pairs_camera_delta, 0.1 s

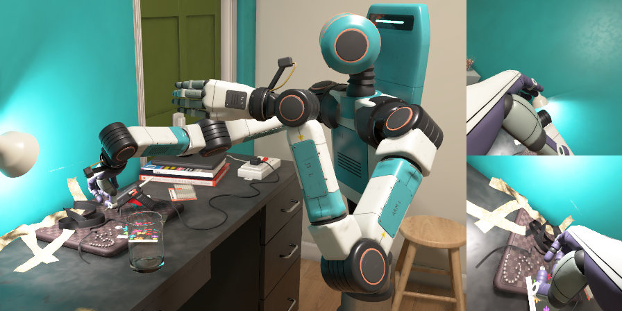R -329 128 1363, 12 91 40, -70 -21 68, 3, tips 17 31 104, 18 62 104, 6 36 87, -9 32 78, -18 32 70. L -62 -132 1101, -48 -10 87, 87 8 49, 93, tips 15 10 122, 21 -103 119, 4 -105 123, -13 -106 119, -28 -101 98. Camera 644, 0 -96 -28

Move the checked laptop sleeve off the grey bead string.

R: position x=+1 y=+34 z=+6 rotation rx=+3.3 ry=+1.6 rz=-1.9 grip=-3 thumb thumb_x=+0 thumb_y=+0 thumb_z=+1 index index_x=+0 index_y=+1 index_z=+1 middle middle_x=+0 middle_y=+0 middle_z=-1 ring ring_x=+0 ring_y=-1 ring_z=+0 little little_x=+0 little_y=+0 little_z=+1 | L: position x=+0 y=+0 z=+0 rotation rx=+0.0 ry=+0.0 rz=+0.1
